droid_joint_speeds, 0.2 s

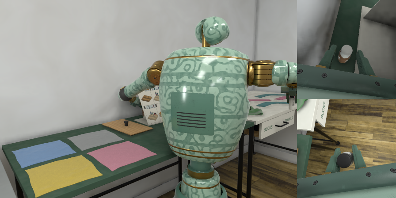R joints 100 79 -94 121 84 -77 75, 511 -383 190, 55 -5 -83, -9 -100 0, 27. L joints 34 59 -9 49 122 -72 -49, 551 604 73, 69 -32 -64, -43 -90 0, 49. Torso joints 300. Base. Camera -1037 -282 466, 87 46 -18, 46 -89 -3

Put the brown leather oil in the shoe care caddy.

[0.00, 0.00, 0.00, 0.00, 0.00, 0.00, 0.00, 0.80, 0.28, -0.17, -0.12, -0.21, -0.16, 0.00, -0.04, 0.55, 0.000, 0.000, 0.000, 0.00]
